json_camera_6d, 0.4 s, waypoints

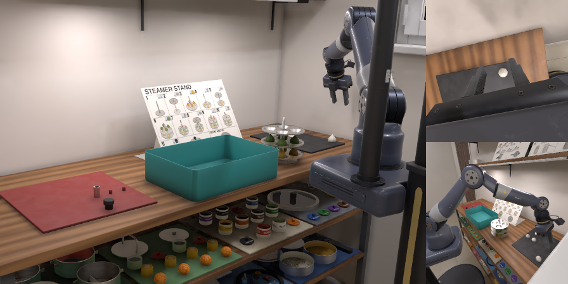R 541 -174 2115, 26 80 54, 72 20 -66, 46. Base. Camera 543, 3 -97 -26
{"arm": {"position": [0.541, -0.174, 2.115], "rotation": [0.636, -0.564, 0.526, 0.725, 0.203, -0.658], "gripper": 0.046}, "base": [0.000, 0.000, 0.000]}

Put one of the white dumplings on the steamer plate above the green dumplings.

{"arm": {"position": [0.515, -0.056, 2.131], "rotation": [0.395, -0.394, 0.830, 0.918, 0.137, -0.372], "gripper": 0.046}, "base": [0.000, 0.000, 0.000]}
